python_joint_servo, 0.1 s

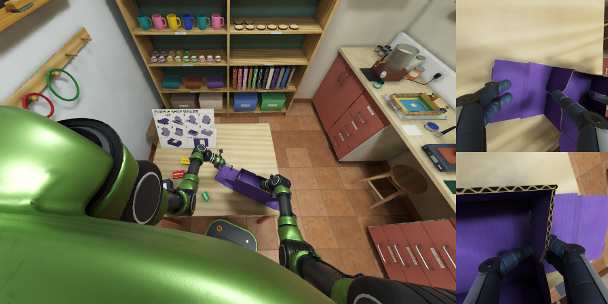R joints -14 2 69 30 -66 96, 435 -107 815, -1 -20 -98, -4 -98 20, 0, tips 0 -3 140, 12 9 144, -12 10 145. L joints 20 5 66 63 -92 59, 474 194 876, 16 -41 -90, 1 -91 41, 64, tips 0 41 146, 12 -41 147, -12 -39 147. Torso joints 822. Base. Camera 92 25 1812, 47 19 -86, 38 -93 0
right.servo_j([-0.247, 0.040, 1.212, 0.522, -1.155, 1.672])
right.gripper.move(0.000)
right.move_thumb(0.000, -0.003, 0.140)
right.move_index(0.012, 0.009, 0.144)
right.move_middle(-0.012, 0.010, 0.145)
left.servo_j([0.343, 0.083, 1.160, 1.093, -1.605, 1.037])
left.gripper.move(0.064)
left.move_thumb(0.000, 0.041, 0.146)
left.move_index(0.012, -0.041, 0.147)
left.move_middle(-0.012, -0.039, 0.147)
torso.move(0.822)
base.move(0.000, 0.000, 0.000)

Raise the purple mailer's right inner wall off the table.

right.servo_j([-0.245, 0.044, 1.186, 0.536, -1.139, 1.656])
right.move_thumb(0.000, 0.011, 0.131)
right.move_index(0.012, -0.008, 0.136)
right.move_middle(-0.012, -0.010, 0.136)
left.servo_j([0.312, 0.104, 1.165, 0.929, -1.719, 0.676])
left.gripper.move(0.043)
left.move_thumb(0.000, 0.029, 0.146)
left.move_index(0.012, -0.029, 0.147)
left.move_middle(-0.012, -0.027, 0.147)
